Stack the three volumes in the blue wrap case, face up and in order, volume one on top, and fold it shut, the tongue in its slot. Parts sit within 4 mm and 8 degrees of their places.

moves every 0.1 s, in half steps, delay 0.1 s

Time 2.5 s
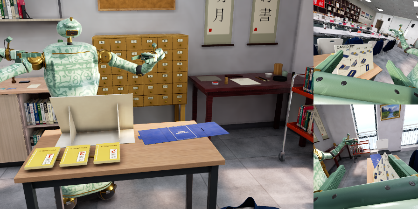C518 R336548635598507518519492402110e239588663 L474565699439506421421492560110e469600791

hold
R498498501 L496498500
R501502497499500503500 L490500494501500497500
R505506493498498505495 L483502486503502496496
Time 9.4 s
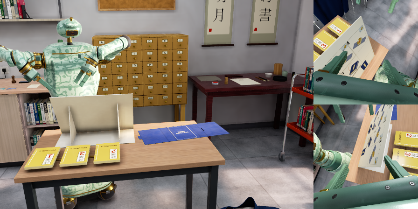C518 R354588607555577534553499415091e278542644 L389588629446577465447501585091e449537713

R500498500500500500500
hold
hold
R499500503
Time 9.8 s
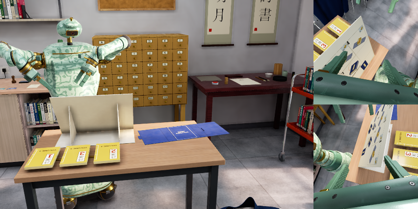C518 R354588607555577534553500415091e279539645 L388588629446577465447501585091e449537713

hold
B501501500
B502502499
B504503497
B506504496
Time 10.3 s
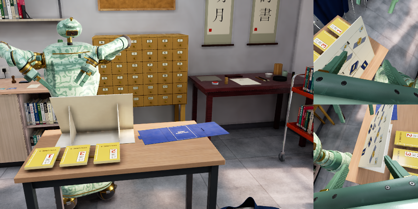C518 R354588607555577534553500415091e279539645 L389588629446577465447501585091e449537713

B507506494
B509507493
B511509492
B512510492
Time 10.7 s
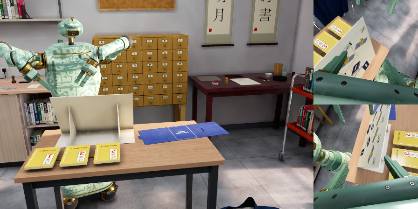C518 R355588605555577533551500414091e281539644 L390588626445577466448501586091e453537708

B513511491
B515512489
B517513488
B518515487
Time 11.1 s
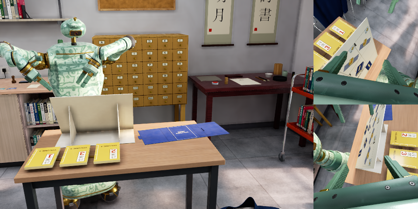C518 R358588602556577531549500413091e284539643 L393588622444577468450501587091e457537704

B519516487
B520516486
B522517485
B523518484
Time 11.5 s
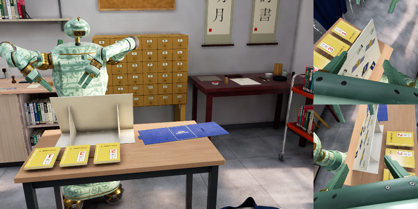C518 R361588596557577529545500411091e290539640 L398588615443576470454501589091e466537692

B523518483
B523519483
B524520483
B525520483
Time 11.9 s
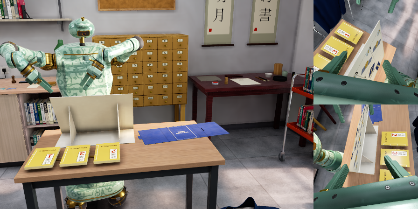C518 R365588589559577526541500409091e296539637 L402588607442577473459501591091e474537680

B526520482
B526520481
B526520481
B526521482
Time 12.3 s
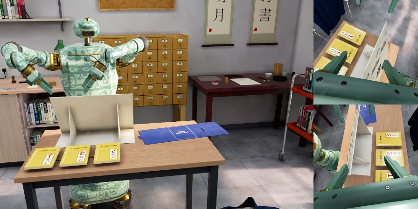C518 R368588583560577523537500407091e300539634 L406588598440577476463501593091e480537670

B526521482
B526521482
B526520482
B525520482
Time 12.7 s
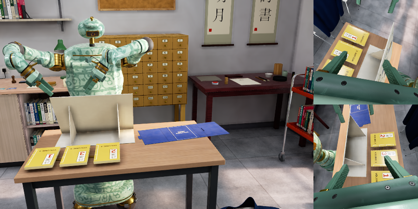C518 R371588574561577520531500405091e308539629 L410588587439577479469501595091e490537653

B524519483
B524519483
B523518484
B522518484
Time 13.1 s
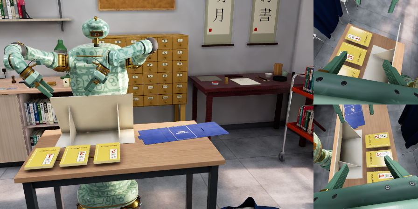C518 R374588567562577517526500403091e313539625 L413588578438577482474501596091e496537640

B521517485
B521516486
B519515487
B518514487
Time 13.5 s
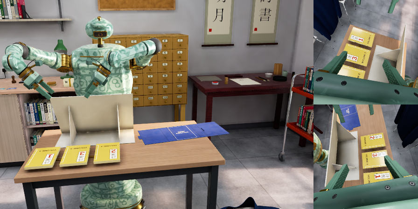C518 R376588561563577514522500402091e317539621 L415588570437577485478501597091e501537628

B516513488
B515512489
B513511491
B512510492
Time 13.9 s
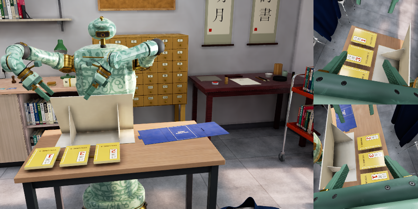C518 R376588556563577512519500402091e320539618 L417588564437577487481501598091e504537619

B511509493
B509507493
B507506495
B505505496
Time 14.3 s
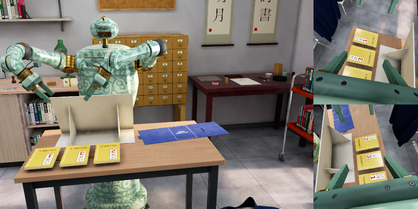C518 R377588553563577511517500401091e322539617 L418588560437576489483501599091e505537615

B504503497
hold
hold
hold
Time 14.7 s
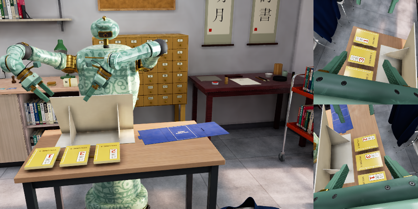C518 R378588552563577510516500401091e323539616 L418588559437577489484501599091e506537613

hold
hold
hold
hold
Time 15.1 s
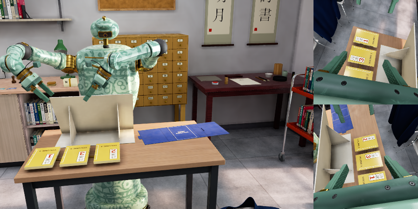C518 R377588552563577510516500401091e323539616 L418588559437577489484501599091e506537613

hold
R501508502 L501508502
R501522502e492518498 L501522502
R500544500e488532495 L500544500
R498564501 L498564501
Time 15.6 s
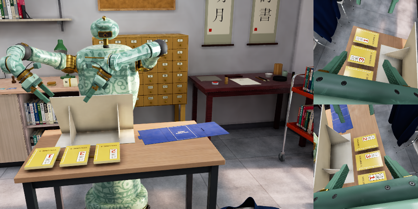C518 R378591552563577510516500401091e321543615 L418591559437576489484501599091e506539612

R498584501 L499584503
R500596500 L499598503
R500602500 L501604502
R500604500 L501604502
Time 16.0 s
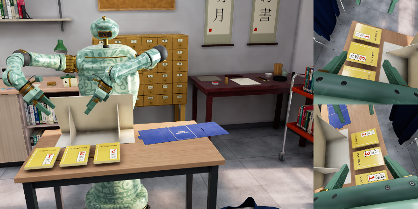C518 R377610552563577510516500401091e320553613 L418610559437577489484501599091e506549608

R498604501 L499602503
R501604502500502500500e509552488 L499604503
R500602500e514552488 L498604501
R500602500e518556488 L500600500
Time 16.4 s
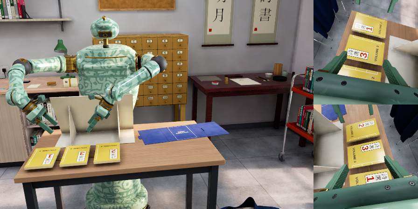C518 R377632552564576510516500401091e322564610 L417632559437577489484500599091e504563606

R498592501e518554490 L501590502
R500574500 L499574503
R498552501 L499552503
R501532502 L500530500
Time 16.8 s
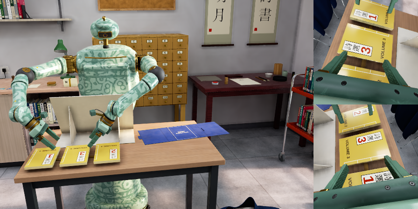C518 R377648552564577510516500401091e325573609 L417649559437577489484500599091e502573605

R501514502 L500514500
hold
L501498502
hold
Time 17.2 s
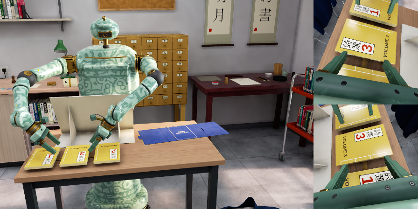C518 R377653552563577510516500401091e327576608 L417653559437577489483501599091e501576606

L501500502500502500500
R499504503498500505500 L501504502502502495500
R501510506498500513500 L501508502502500487500
R503520510497502524500 L500514504503500476500
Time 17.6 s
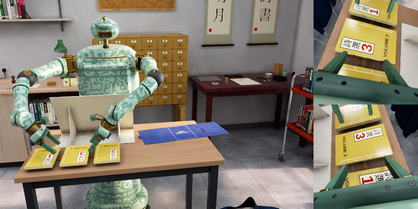C518 R377654552561578510516500401091e326575608 L418654559439578490484500599091e499575605

R502528512495502532500 L503520505505502468500e437464489
R503532514494500535500e514478492 L505522504506502465500e427466492
R504530511495500532500e516490491 L505522504505502468500e434480495
R504530507496502523500e514504492 L502526504503500476500e452504499
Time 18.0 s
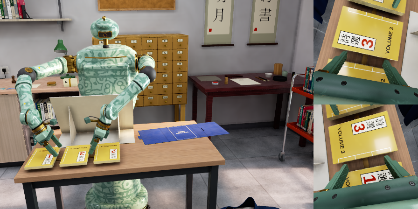C518 R378659554545589507515500401091e328571607 L418657560455589493485500599091e489570603

R505532504498500513500e513512495 L498530501501500486500e471524502
R504532503499500507500 L496530500
R504530503 L496528502501500497500
R505522502 L494522501
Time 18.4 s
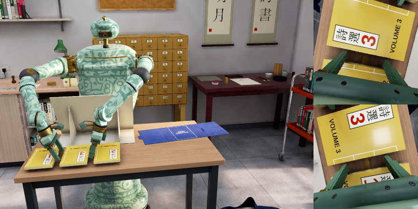C518 R379666555534594505515500401091e332574605 L418664560466594495486500599091e481574604

R505514502 L493514499
R508506502 L493508499
R508502502 L493502499
R508500502 L494500501
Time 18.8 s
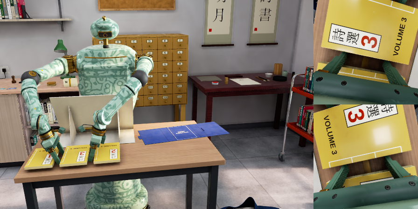C518 R380669556534594505515500401091e333576605 L416667560466594495486500599091e479577604

R508496502 L492496502
R508482502 L492482502
R506468503 L494468501
R505454502 L496454500
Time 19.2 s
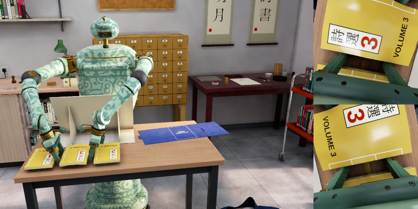C518 R380667556534594505515500401091e333573605 L416666559467594495485500599091e479574604

R506448503 L496448502
R505456502e485482506 L496454500
R505470504e487494505 L496468502
R504484503
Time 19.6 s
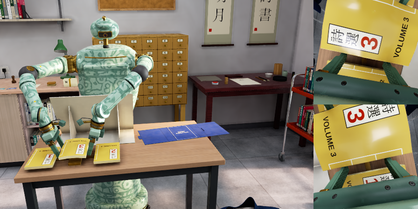C518 R380659556533594505515500401091e330569606 L416657559467594495485500599091e481569603

L496492500
hold
hold
hold
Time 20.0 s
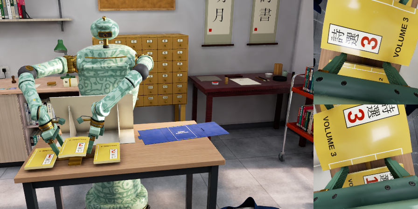C518 R380658556534594505514500401091e329569606 L416656559467594495486500599091e481568603

B500501501
B500502504
B500504507
B501506509
B501507511
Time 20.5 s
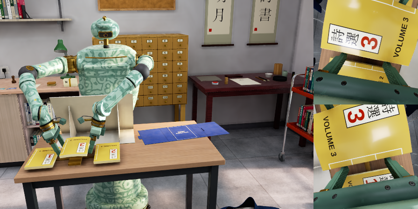C518 R382658555534594505515500401091e331569605 L418656559467594495485500599091e483568604

B501508513
B501509515
R506496503 B501510516
B500511517
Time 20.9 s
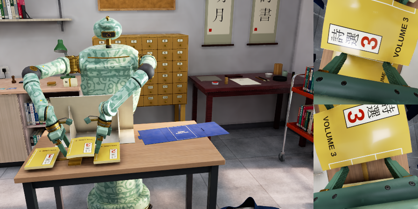C518 R391658553533594506519500402091e338569602 L426656559467594494481500598091e489568606

B500511517
B501510517
L494496501 B501509516
B501509514
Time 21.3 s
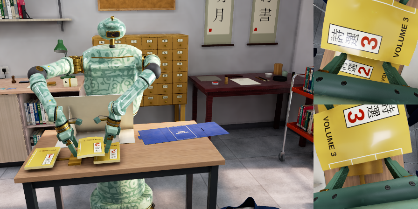C518 R404658552533594508525500403091e349569597 L439656559467594492476500597091e500568610

B501508512
B501507511
B500505509
B500503505
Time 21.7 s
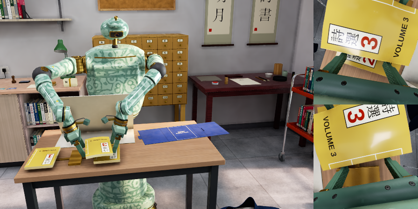C518 R412658551532594509528500404091e355569594 L447656560468594491472500596091e506568612

B500502502
B500501502
B500502503
B501503506
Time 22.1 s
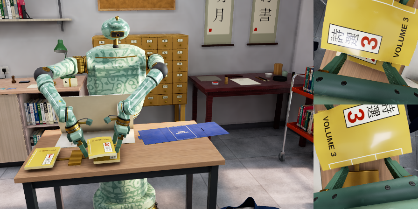C518 R414658551532594510529500404091e357569594 L449656560468594491471500596091e507568613

B501505508
B501507511
B500508513
B500509515
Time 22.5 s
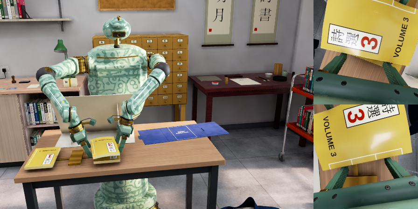C518 R420658551532594511531500405091e362569591 L454656560468594490469500595091e512568615

B501510516
B501511516
B501510517
B501510517
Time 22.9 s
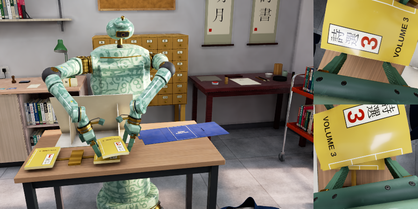C518 R431658550532594512536500407091e372569589 L465656562468594488464500593091e520568620

B501510516
B501509514
B501508513
B500507511
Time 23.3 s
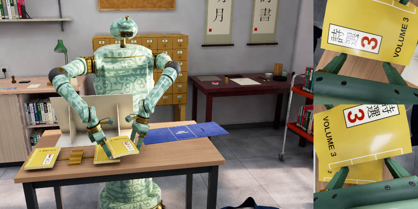C518 R441658551531594513539500408091e378569587 L474656564469594487461500592091e526568623

B500506509
B500504506
B500502504
hold
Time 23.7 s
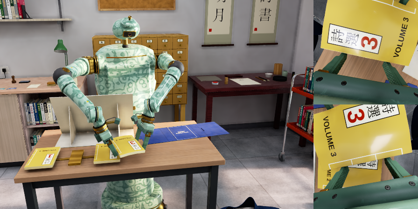C518 R447658551531594514542500409091e384569585 L480656565469594486458500591091e530568626

B501501502
B501503505
B500505508
B500507511
